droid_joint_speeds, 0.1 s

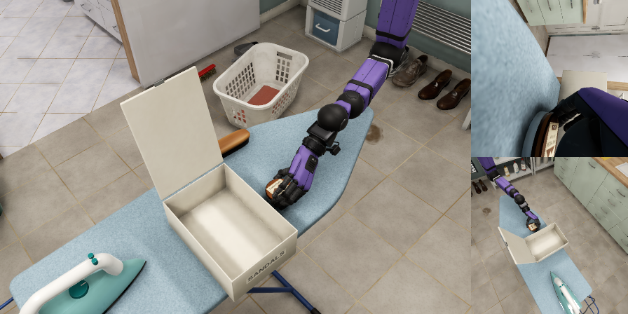R joints -14 -9 104 9 -38 -63, 485 61 896, 57 -48 -67, 64 77 0, 76, tips 15 2 122, 21 93 122, 4 92 123, -12 92 120, -28 92 103. Torso joints 541. Base. Camera 988 539 1805, -41 -53 -74, -76 65 -5

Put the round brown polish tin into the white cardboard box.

[0.00, 0.00, 0.00, 0.00, 0.00, 0.00, 0.37, 0.001, -0.010, -0.001, 0.000, 0.000, 0.000, 0.000, 0.100, 0.000, 0.000, 0.000, 0.000, -0.007, -0.023, 0.009, 0.000, 0.000, 0.000, 0.00]
